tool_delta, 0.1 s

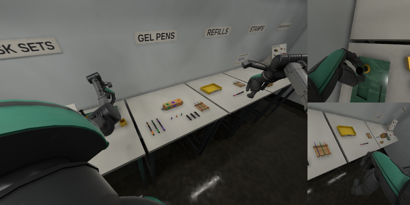R 486 313 446, 0 100 -1, 50 0 87, 26, tips 16 19 107, 16 76 108, 6 43 75, -10 40 66, -22 39 60. L -339 486 596, -14 94 -32, -37 -35 -86, 25, tips 15 -27 125, 24 -67 125, 6 -67 125, -10 -40 66, -22 -39 59. Base. Head 35 38. Camera 580, -1 63 78, 100 2 0

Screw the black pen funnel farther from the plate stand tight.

R500500500500500500501t500500500i500500500m500500500r500500500l500500500 L500500500500500500492t499497500i500505500m500505500r500500500l500500500 E500500
